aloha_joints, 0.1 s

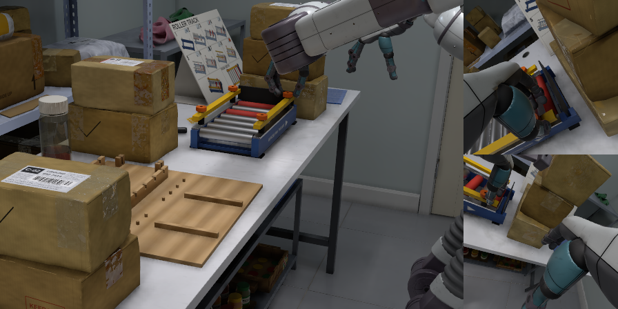R joints -19 22 52 138 44 -81 5, 304 -565 166, 0 0 -100, 94 -34 0, 119, tips 21 -14 152, 30 130 154, 6 130 155. L joints 79 -16 -92 80 25 -93 91, 537 -425 113, 0 1 -100, -100 6 0, 33, tips 21 -31 153, 34 -85 154, 9 -85 155. Torso joints 514. Base. Camera 146 1513 617, 26 -90 -34, -96 -29 3
[1.380, -0.276, -1.602, 1.395, 0.430, -1.620, 1.587, 0.28, 0.021, -0.031, 0.153, 0.034, -0.085, 0.154, 0.009, -0.085, 0.155, -0.325, 0.391, 0.914, 2.403, 0.773, -1.410, 0.095, 1.00, 0.021, -0.014, 0.152, 0.030, 0.130, 0.154, 0.006, 0.130, 0.155, 0.514, 0.000, 0.000, 0.000]

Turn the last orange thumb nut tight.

[1.385, -0.185, -1.597, 1.493, 0.431, -1.622, 1.589, 0.27, 0.022, -0.031, 0.153, 0.033, -0.084, 0.154, 0.009, -0.084, 0.154, -0.326, 0.390, 0.911, 2.405, 0.770, -1.411, 0.096, 1.00, 0.021, -0.014, 0.152, 0.030, 0.130, 0.154, 0.006, 0.130, 0.155, 0.514, 0.000, 0.000, -0.001]
